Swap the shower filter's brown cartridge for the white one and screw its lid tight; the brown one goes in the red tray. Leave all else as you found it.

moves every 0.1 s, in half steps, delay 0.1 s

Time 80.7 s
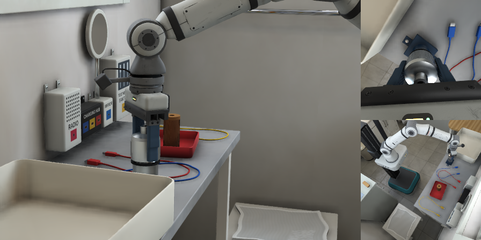C512 R484580540499600500459499591058e572491553

hold
R502498500500500498510
hold
hold
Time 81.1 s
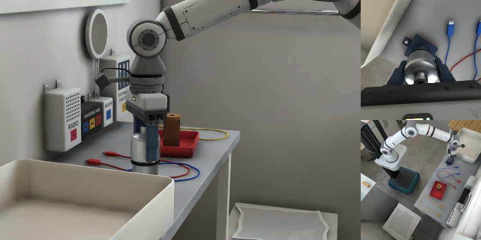C512 R484580540499600500462499592058e572491553

R500500500
R500500500500492498500
R500500500500454500500
R500500500498410500500
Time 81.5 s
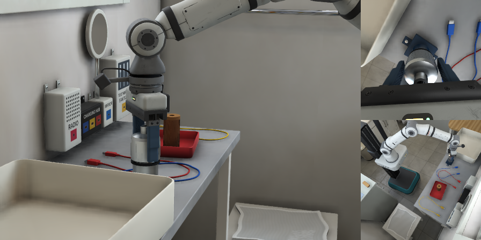C512 R484580540500600500460500592068e571491553

R502500500498386500500
R500500500498382500500
R500500500500382500500
R500498500500384500500
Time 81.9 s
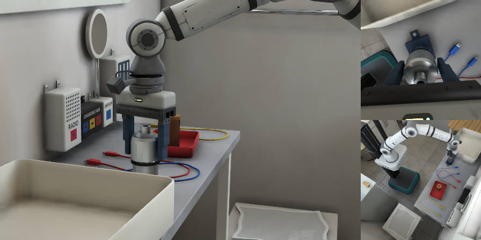C512 R484580540500600500410500543068e571491554

R500498500500382500500
R500500500498382500500
R500500500498382498500
R502500500500382498500
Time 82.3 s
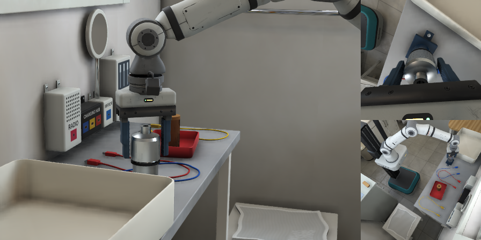C512 R484580540499600500407500462068e571491554

R502500500500382500500
R502500500498382500500
R500498500498382500500
R498498500498382500500
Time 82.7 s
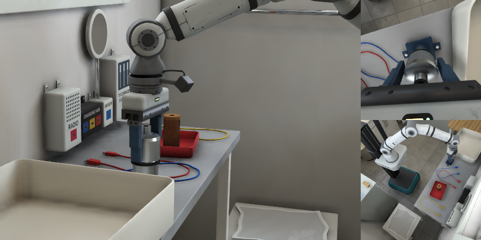C512 R484580541500600500466500406068e571491554

R500500500500384500500
R500500500500384500500
R502500500500382500500
R500498500498382500500
